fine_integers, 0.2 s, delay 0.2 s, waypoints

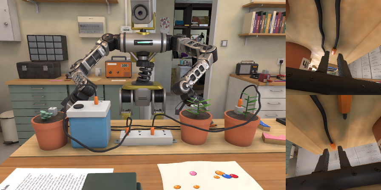R 510 -391 871, 0 -67 -74, 100 0 0, 25. L 509 297 871, 5 67 -74, -100 7 0, 22. Base. Camera 1290 -36 1206, -96 3 -26, 3 100 1
51017,-39126,87141,17871,17913,-6919,2468,50942,29720,87097,-17186,18488,6611,2236,0,0,0

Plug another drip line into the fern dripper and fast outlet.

51115,-39589,85417,17908,17829,-6754,2468,51070,30306,85538,-17252,18536,6533,2236,-61,0,0
